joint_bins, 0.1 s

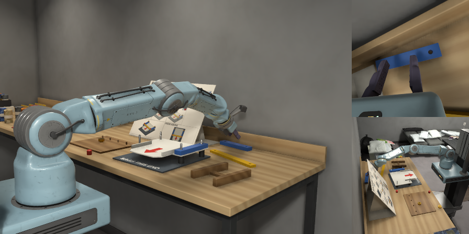R joints 5 78 32 34 -69 38 -146, 917 13 56, 71 -9 -70, -21 -98 -8, 42. Torso joints 488. Base. Camera -349 -861 379, 71 69 -16, 70 -71 1

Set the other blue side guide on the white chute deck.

128 131 129 124 128 126 121 149 128 128 128 128
